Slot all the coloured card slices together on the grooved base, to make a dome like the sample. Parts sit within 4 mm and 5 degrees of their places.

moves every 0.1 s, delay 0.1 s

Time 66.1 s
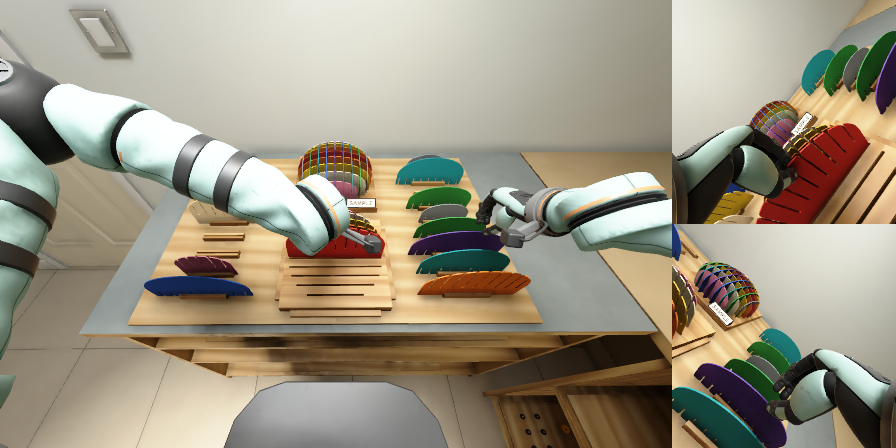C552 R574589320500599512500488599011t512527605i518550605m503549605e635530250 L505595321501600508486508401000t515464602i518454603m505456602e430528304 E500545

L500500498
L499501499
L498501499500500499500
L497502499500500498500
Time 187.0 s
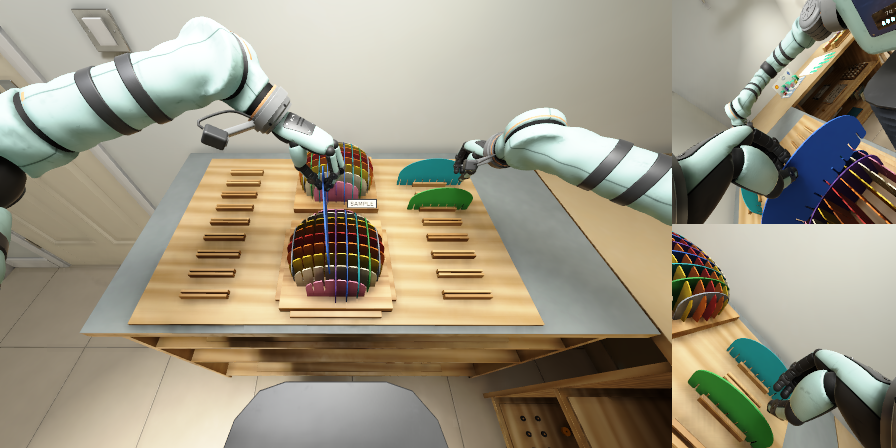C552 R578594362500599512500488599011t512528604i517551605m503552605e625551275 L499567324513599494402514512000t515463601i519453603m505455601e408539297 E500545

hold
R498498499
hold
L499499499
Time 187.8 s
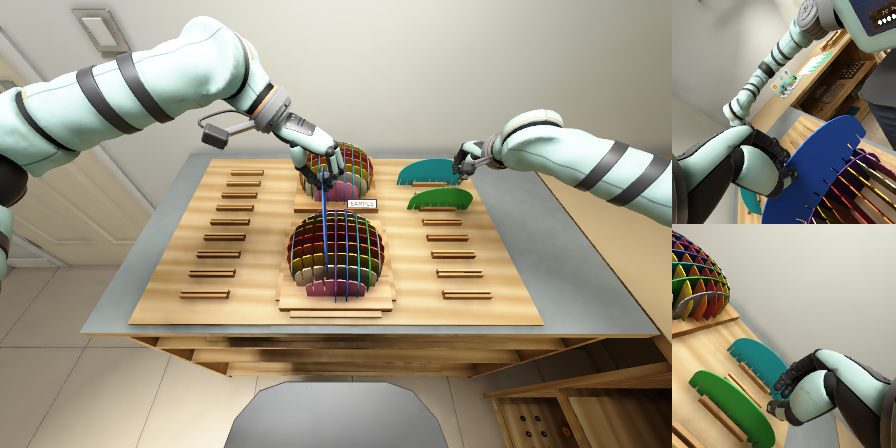C552 R578595362500599512501488599012t512527604i517552605m503552605e625552275 L499567324512599494402513513000t515463601i519453603m505455601e409539297 E500545

R499524498 L499511500502503502500
R499521498 L499510499
R499514499 L499505498
R499507499 L499501498
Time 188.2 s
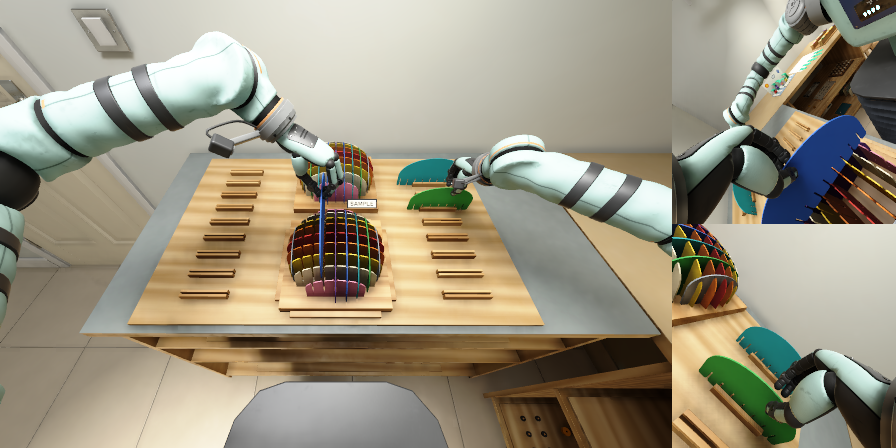C552 R578606362500599512501488599016t513525604i518554605m503553605e624557275 L499573324508600496402509518000t515463601i519453603m505455601e410541298 E500545

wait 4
L499499499
hold
L499499499
hold
hold
Rt501508499i500493498m500492496
Rt502514496i501492497
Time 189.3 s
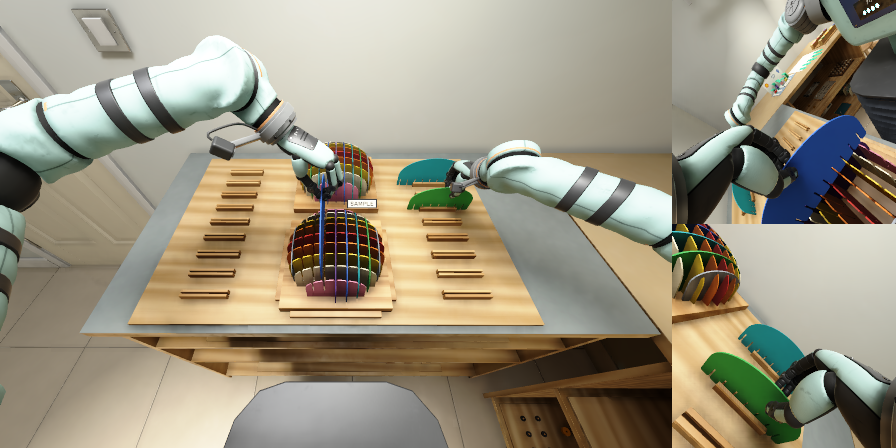C552 R578607362500599512501488599016t513525604i518554605m503553605e624558275 L498573324508600496402509518000t515463601i519453603m505455601e410541298 E500545

Rt502514496i500492497m500492496
Rt502513496i500492497m501493496
Rt502513495i499492497m501493496
Rt502514493i499492496
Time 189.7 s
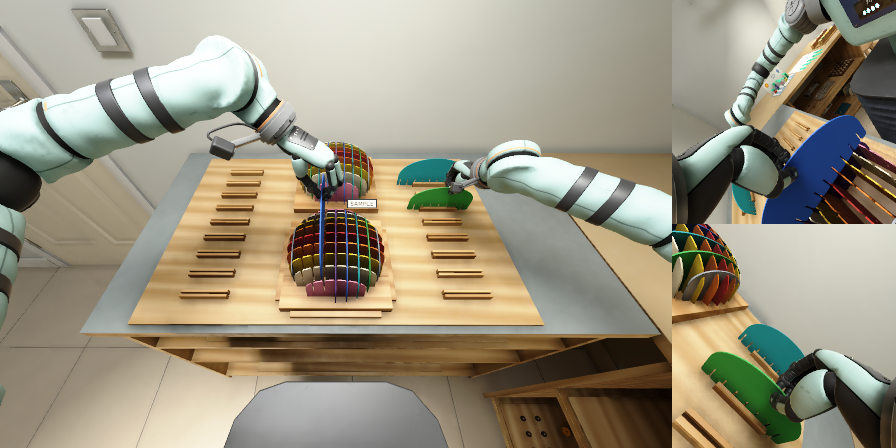C552 R578607362500599512501488599000t514535602i518546602m504546601e624558275 L498573324508600496402509518000t515463601i519453603m505455601e410541298 E500545

hold
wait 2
L500501498
L500503498
L500505499499500499500
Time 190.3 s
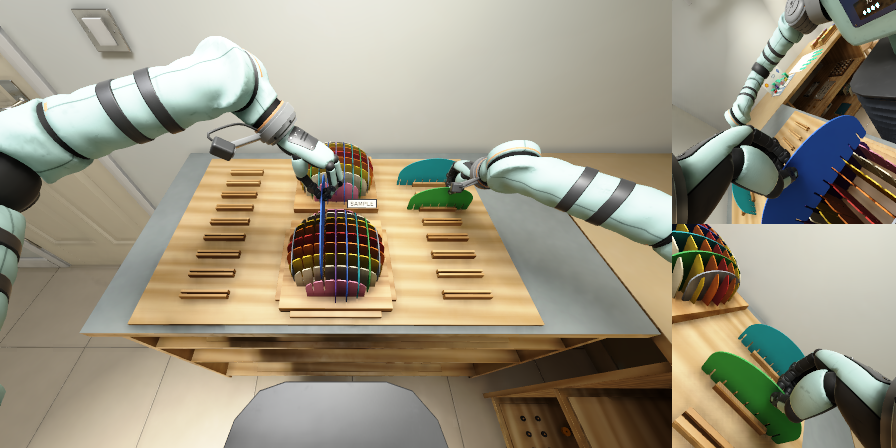C552 R578607362500599512501488599000t515536602i518545602m505546601e624558275 L499574324508600496402509518000t515463601i519453603m505455601e410541298 E500545

L499508499
L499513499500500500500
L500517498
L500522498
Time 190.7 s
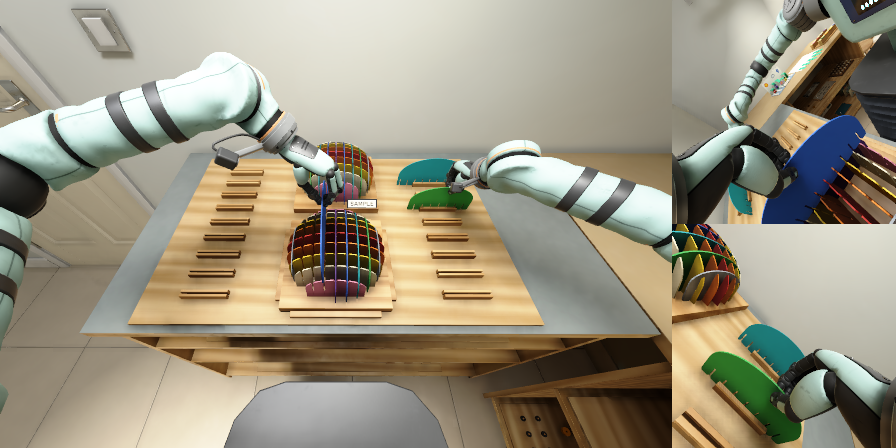C552 R578607362500599512501488599000t515536602i518545602m505546601e624558275 L499578324509599495402510518000t515463601i519453603m505455601e409544298 E500545

L499526499
L499525499
L499522499
L499516499
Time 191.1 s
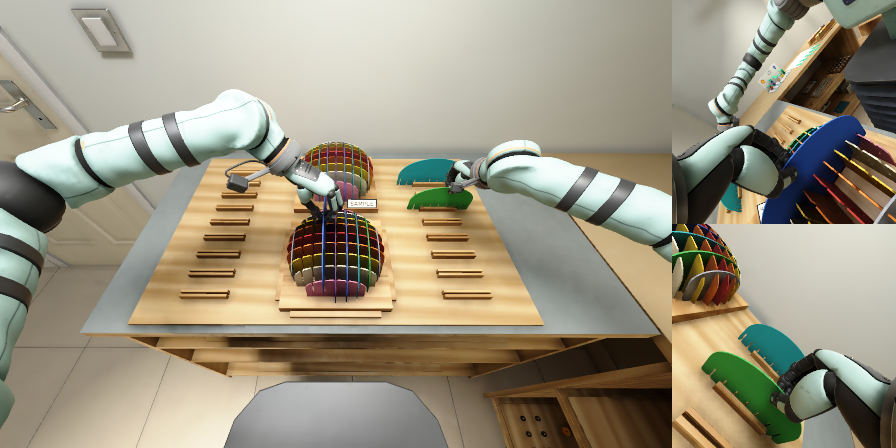C552 R578607362500599512501488599000t515536602i518545602m505546601e624558275 L499589324509599495402510518000t515463601i519453603m505455601e409551297 E500545

L499508498
L499503498
hold
hold
